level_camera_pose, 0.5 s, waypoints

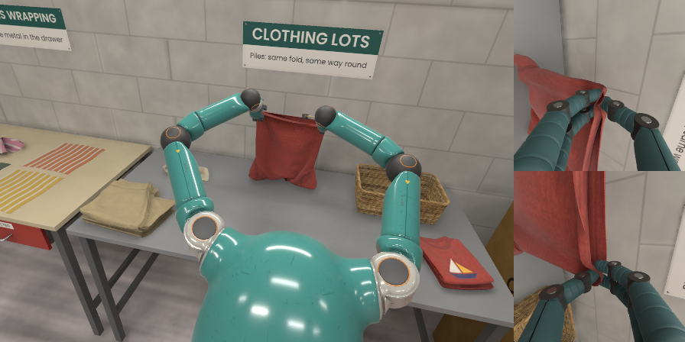R 293 460 1157, 21 44 87, 9 -90 43, 0, tips 0 -8 145, 12 1 146, -12 4 146. L 34 453 1217, 18 52 83, 12 -85 51, 0, tips 0 8 145, 12 -3 147, -12 -3 148. Base. Camera 828, 2 52 85, 100 -4 0
R573615539521544587509410543000t500500500i500500500m500500500 L508613554518552583512415551000t500500500i500500500m500500500 B500500500

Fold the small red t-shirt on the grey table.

R570631525519552583511414551000t500524486i500481489m500481489 L506629540517559579513420558001t500474484i500521488m500522487
